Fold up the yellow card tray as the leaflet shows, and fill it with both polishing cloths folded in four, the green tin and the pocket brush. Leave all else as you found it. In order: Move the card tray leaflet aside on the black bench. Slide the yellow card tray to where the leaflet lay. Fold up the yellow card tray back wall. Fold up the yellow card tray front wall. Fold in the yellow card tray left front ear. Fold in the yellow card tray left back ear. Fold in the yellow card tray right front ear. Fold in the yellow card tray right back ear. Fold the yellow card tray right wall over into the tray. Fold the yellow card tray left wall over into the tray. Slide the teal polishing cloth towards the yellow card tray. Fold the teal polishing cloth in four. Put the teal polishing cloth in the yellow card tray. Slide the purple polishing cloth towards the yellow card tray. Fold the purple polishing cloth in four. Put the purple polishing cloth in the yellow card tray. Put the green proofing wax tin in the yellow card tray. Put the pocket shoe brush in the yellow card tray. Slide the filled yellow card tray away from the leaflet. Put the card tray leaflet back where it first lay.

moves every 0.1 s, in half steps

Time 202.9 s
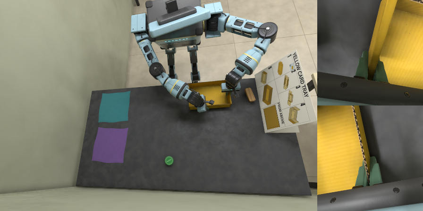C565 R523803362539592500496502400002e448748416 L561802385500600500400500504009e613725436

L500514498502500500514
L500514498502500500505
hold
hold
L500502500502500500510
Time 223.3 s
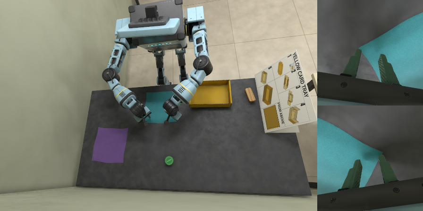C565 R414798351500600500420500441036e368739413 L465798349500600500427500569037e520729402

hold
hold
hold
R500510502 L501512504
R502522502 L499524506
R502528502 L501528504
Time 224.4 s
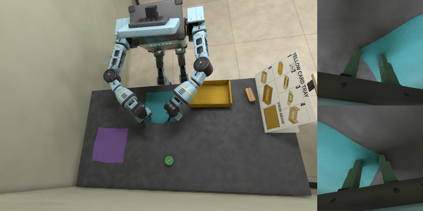C565 R414804351500600500420500440036e369742413 L466805350500600500427500569037e520733402

L498504500
hold
hold
L500500500500500500497
hold
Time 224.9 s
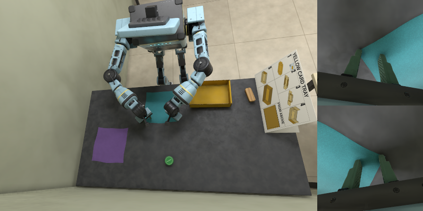C565 R414804351500600500420500441036e369742413 L465805350500600500427500569034e520733402

hold
R500508502500500500495 L500502500502500500497
R503508504500500500490 L498504502502500500490
R505508505 L495506505
R507508507502500498492 L495504505500502500495
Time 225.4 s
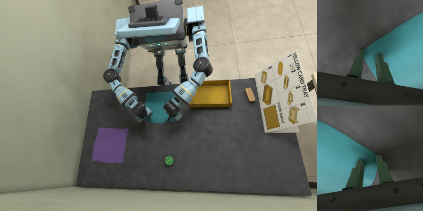C565 R414804351499600499420499441026e369742413 L465805350500600500427500569024e520733402

R507508507 L495504505
R505508507502500500494 L495504505500500500493e500492502
R507508507 L495504505
R507508507502500500496 L495504505500500500496
R507508507 L495504505
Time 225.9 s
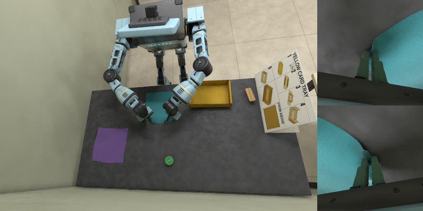C565 R416804352499600500419499441008e369742413 L464805352500600500428500569007e519732402

R505508505502500498495 L495504505500500500495
R505508505 L495504505
R503508504500500500500
R503508504 L498504502
hold
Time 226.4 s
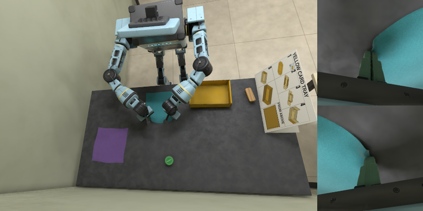C565 R417804353500600499419499441000e368742413 L463805353500600500428500569002e519732402

hold
hold
R500500502 L500498500
R500492502 L500490500
R500484502 L500484500498500500500
R501478504496500499500 L501480504496500501500
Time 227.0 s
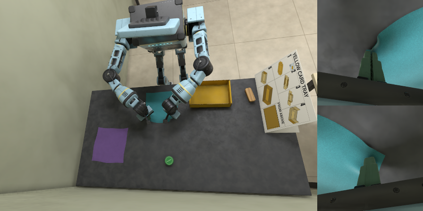C565 R417802354500600499419500441000e368741414 L463803353500600499428501569002e520730402

R501476508492500499500 L501476506494500501500
R501476510492500501500 L499476508492500501500
R501484506 L499486506
hold
hold
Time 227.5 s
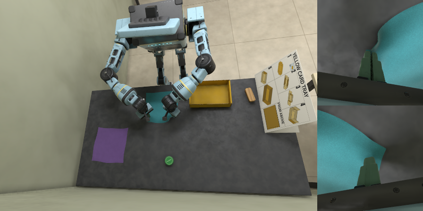C565 R417798355500600495419497441000e365739415 L463799354499600495428503569002e523726402

hold
hold
hold
R505512495506500499540 L500500500
R509522493510500499540
R509524495508500499540
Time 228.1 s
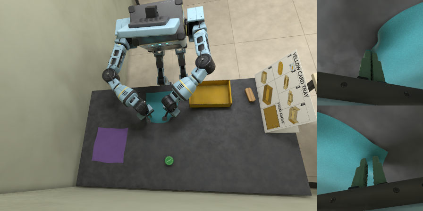C565 R418801354500600500419500441019e368740414 L463799354499600495428503569002e523727402

R504518497502500500538
R500514500
R498514500
R500512500
R500508500
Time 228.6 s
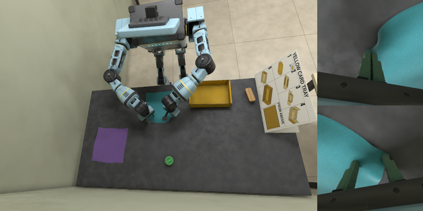C565 R418804354500600500419500441050e369742413 L463799354499600495428503569002e523726402

hold
hold
R502506502500500500495
R505506503502500500490
R507506505
R507506507500500500492
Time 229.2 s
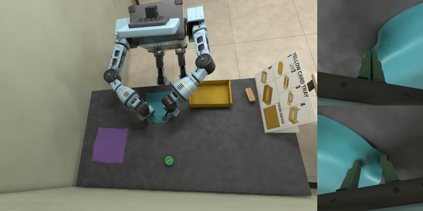C565 R419804354500600500419500441040e369742413 L463799354499600495428503569002e523727402

R505506507
R505504505502500498494
R505504505
R507506505502500500494
R507506507
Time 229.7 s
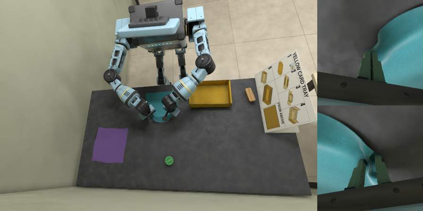C565 R420804356500600500419500441021e369742413 L463799354499600495428503569002e523727402

R507504507500500500494
R505504505
R505506505500500500494
R505504505
R505504505502500500497
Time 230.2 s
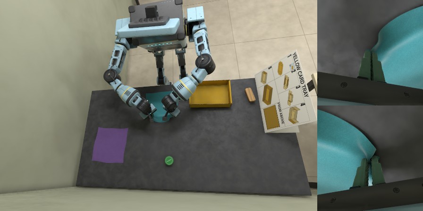C565 R422804357500600499419499441008e369742413 L463799354499600495428503569002e523727402

R505506505
R503506504500500500504
hold
R500504502
R500504502502500500495
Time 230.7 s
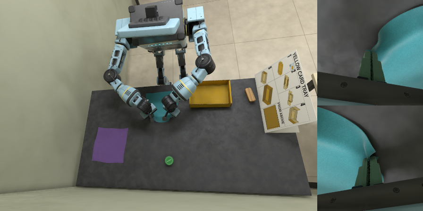C565 R423804357500600499419499441003e369742413 L463799354499600495428503569002e523727402

hold
hold
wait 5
R500498502
R500492502500500500500
R501482504496500501500
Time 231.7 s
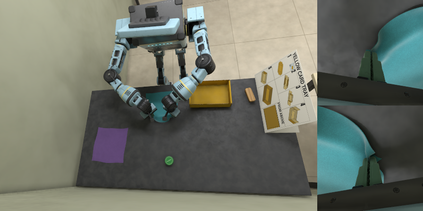C565 R423804358500600500420500441002e369742413 L463799354499600495428503569002e523727402

R499474508492500499500 L500498502498500498500
R501468518486500500500e467474511 L501484518494500499500
R500466528484500500500 L501470532488500500500
R502470530484500500500 L501466536486500502500
R500478526486500500500 L501472534486500502500
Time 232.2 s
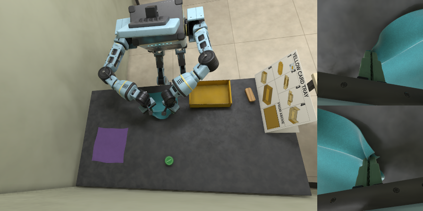C565 R423796363500599487420492441002e361737416 L463794360499599487428508568002e528720403

R499482524486500502500 L501478532486500502500
R500484526486500502500 L499480533486500500500
R502486528484500500500 L501482536484500500500
R500488528484500500500 L501484538484500500500
R500490530484500502500 L501488538484500500500
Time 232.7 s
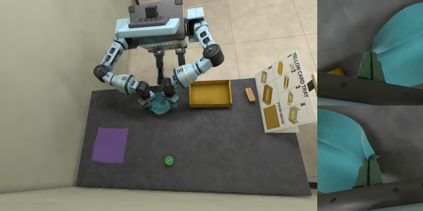C565 R423792370499596473420483443002e354734419 L463789369498596473427517567002e535713406

R500494530484500502500 L500492540484500500500e508470511
R500496530484500500500 L500494540484500500500
R501496532484500500500 L500496540484500500500
R501500532484500502500 L502502540484500500500
R500504530484500502500 L502506540484500500500
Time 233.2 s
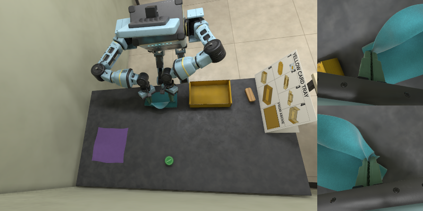C565 R423790378498591458420473446002e350734422 L464787380497591458427527563002e536707408

R500506530484500500500e493500505 L502510540484500500500
R500508530484500500500 L499512538484500500500
R500510526486500502500 L501514536486500500500
R502514526488500502500 L501518534486500500500e477500495
R501516524488500502500 L501520532488500500500
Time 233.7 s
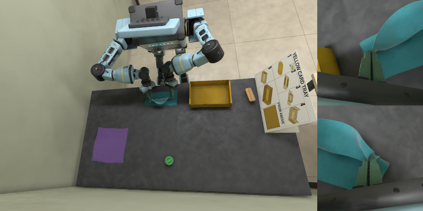C565 R423793386497584446420465450002e348735423 L464791390497584446427535559002e532707408

R499516522488500500500 L500522530488500500500
R499518522490500499500 L502526528490498501500
R501520518490502501500 L499528524490500501500
R502520516492502501500 L501528520492500499500
R500520514494500501500 L500526516494500499500
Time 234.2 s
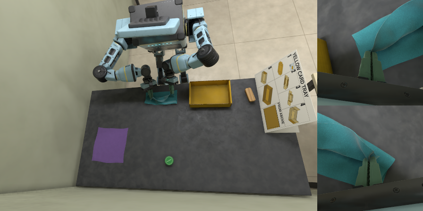C565 R423798391496579438420460455002e349740422 L464797397496579438427540555002e525712405

R499512508 L499516510496500501500
R500504502498500500500
R500500500
hold
L500500500
hold
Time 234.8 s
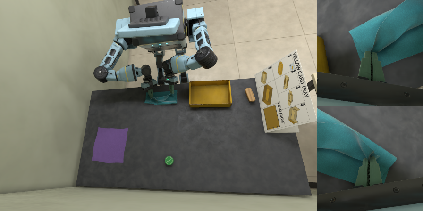C565 R423799392496577437420459455002e349742422 L464799399496577437427540555002e524714405

R499502496498500500500 L500502500496500499500
R501504490490500501500 L502506500490500499500
R500506484484500502500e507506495 L502508502484500500500e473510498
R499506482482500501500e508506497 L500510502482500501500e467512497
R498504486484500500515 L498508502486500500514
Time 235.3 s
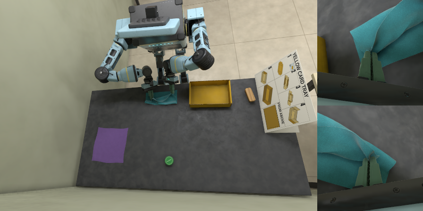C565 R423800389496571430421455459002e350743422 L464801399496571429427546550002e519716404

R499504492492500501510 L498504502492500501510
hold
hold
hold
hold
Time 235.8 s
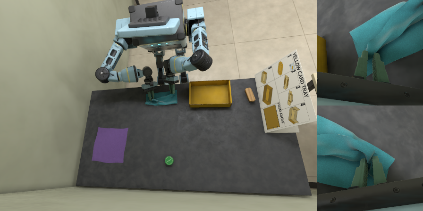C565 R423801388495568427421453461012e351744422 L464801399495568427426547549012e517717404

hold
hold
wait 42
R500498502500500498508 L500498500500500500508
L500498502
R499496506500500500500 L501496506
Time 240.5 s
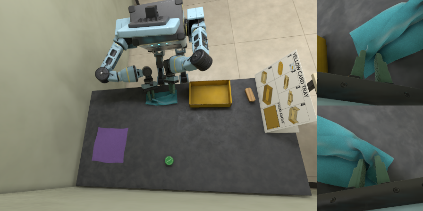C565 R423800389496568427421453461020e350744422 L464801399495568427426547549020e517717404

R495494511502500502500 L505494509502500500500
R492490515504500499500 L510490515504500499503
R487486522504500499500 L517486520506500499500
R481482525506500499504 L520484523506500499500
R481482525510500501500 L520482523508500501500
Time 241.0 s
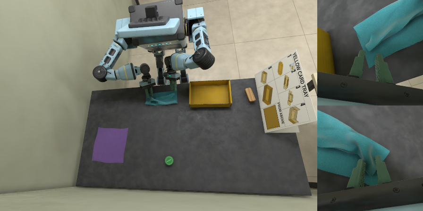C565 R420797393496571429421455459022e347742424 L468798403495571430427546550023e520715404

R481480523512500500505 L521480521512500500505e532472510
R480476519514500500500 L522476515516500498500
R480474513516500500504 L522474511518500497503
R479474507518500499500 L523474505520498499500
R480474505520500499503e473466522 L523474503520498499504
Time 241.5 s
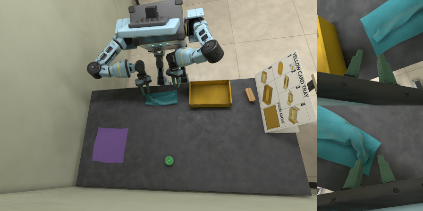C565 R414791398496581442420462453034e340736429 L474791407497581442427537557035e533707408

R480474505522500499500e479466521 L520472501520500499500
R478472503522500499504 L520472501520500499504
R478472503520500499500 L520472501522500499500
R480474503518500499500 L518474501520500499500
R486480502516500500500 L514480502516500500500
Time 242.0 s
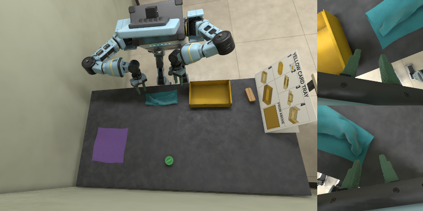C565 R409783399497591458420473446038e334728435 L479784408498591458427527563039e548701415

R490486503510500499500 L510486501510500501500
R494494501504500499500
R498500500502500500505 L502498500502500500504
hold
R502500500
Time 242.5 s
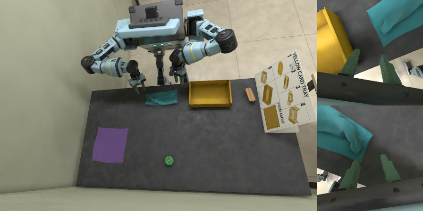C565 R408782399498592461420475445043e333728436 L480783408497592461427525564043e551701416

R502500500500500500497
R500500500
hold
hold
R503502493500494500500 L495502491502508500503
R506502487502484498504 L489504479502516502500
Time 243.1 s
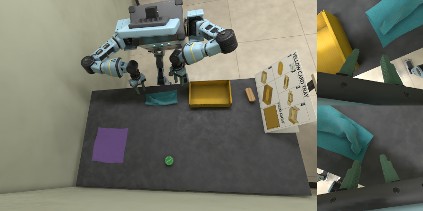C565 R409782399500592461422476443041e333728436 L480783407496592462430524567046e552701416

R507504479505476495500 L483506466507524503500
R510506474507470495500 L478508459509530505500
R512508472507466493503e493506507 L475506453507534505500
R512506472507464493506e497500505 L475506453507536505504
R510506472507464493500e498502502 L475506453509536507500
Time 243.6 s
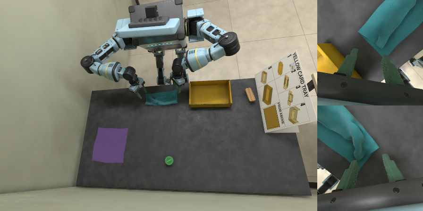C565 R411784392515594470441484421050e332729438 L473785395482594472452516586050e555706416

R510506474507466493500e502508498 L475508455509534507503
R512506474507466493500e505512493 L477506455507534505500
R510508474507466495504 L477508455509536505503
R510508472505466495500 L477508455509536505500
R508512471507464495500 L480512456507536507500
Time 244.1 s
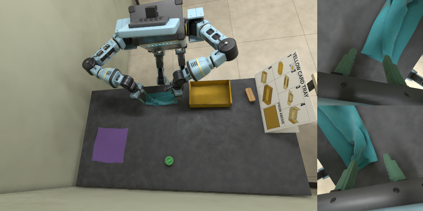C565 R414786385527595484469493405054e333732435 L467787383471595488481506598056e554714412

R506518469507464493500 L484520460507534507500
R504524469507468493500 L491524463507534505500
R502524473505474495500 L494524473507528503500
R499518480504480497504 L497520480505520503500
R499510490502488498500 L499512490502510502500
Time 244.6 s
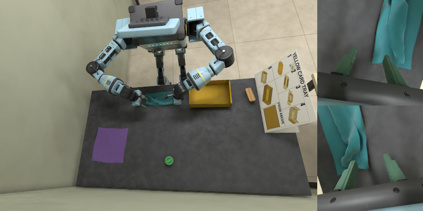C565 R415791378534594498493500400058e338737431 L465792375466594502506500600056e551724409

hold
hold
hold
hold
hold
R501500510500500500497 L499500510
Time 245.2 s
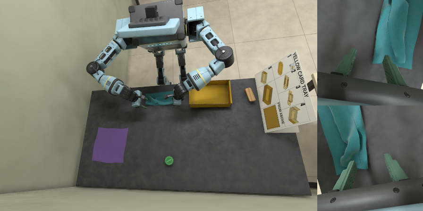C565 R415792378535594498494500400058e338737431 L465793375466594502506500600056e551725408

R505500521500500500496 L499500522
R507502535 L499500536
R508502543 L499500547500500500503e513486508
R509502547 L497500551e511480508
R509504547 L497500551500500500495e509486507
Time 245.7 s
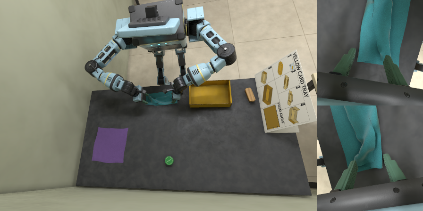C565 R417792387535594498494500400054e335737434 L464792385466594502506500600059e553722410

R508512545500500500503e488496512 L499510549
R508518541e490502512 L498518543
R504532530500500500495e495512507 L498534531
R503540518 L500542516
R501538510 L501540508
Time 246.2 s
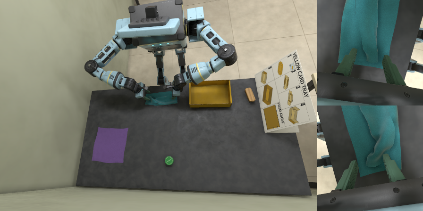C565 R418800396535594497494499400052e333739436 L464800395466594502506500600054e555724410

R501526504 L501528506
R500516502 L501516504
hold
R500500500
R500500500500500500488 L500500498500500500486
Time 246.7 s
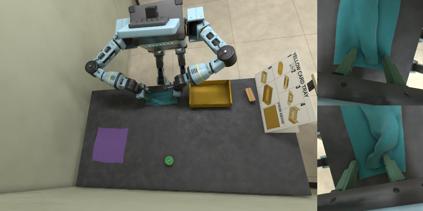C565 R418802397534594498494500400052e333741436 L464803396466594502506500600054e554726410

hold
hold
hold
R500500500500500500486 L500500502500502500487
hold
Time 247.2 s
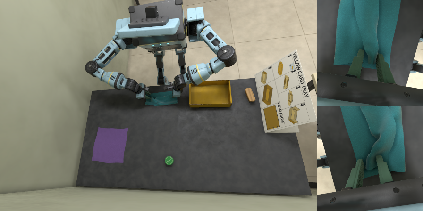C565 R418802397534594497494500400026e333741436 L464803396466594502507500600027e554726410

L500500500500500500500
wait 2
R500500500500500500487 L500500500500500500490
L500500500500500500490
L500500500500500500497
hold
